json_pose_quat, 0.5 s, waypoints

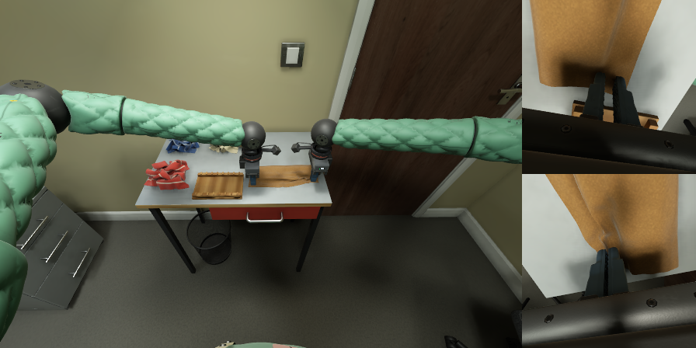R 703 -203 813, 0 0 -100, 100 0 0, 2. L 690 28 814, 1 0 -100, -100 -1 -1, 12. Base. Head 0 46. Camera 144 -2 1421, 69 0 -72, 0 -100 0
{"right": {"position": [0.703, -0.203, 0.813], "rotation": [0.000, 0.708, 0.706, 0.002], "gripper": 0.002}, "left": {"position": [0.690, 0.028, 0.814], "rotation": [0.004, -0.709, 0.705, -0.004], "gripper": 0.012}, "base": [0.000, 0.000, 0.000], "head": [-0.001, 0.800]}

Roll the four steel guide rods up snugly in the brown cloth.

{"right": {"position": [0.703, -0.204, 0.811], "rotation": [0.001, 0.708, 0.706, 0.002], "gripper": 0.000}, "left": {"position": [0.694, 0.028, 0.812], "rotation": [-0.004, -0.709, 0.706, 0.002], "gripper": 0.006}, "base": [0.000, 0.001, 0.000], "head": [0.012, 0.793]}
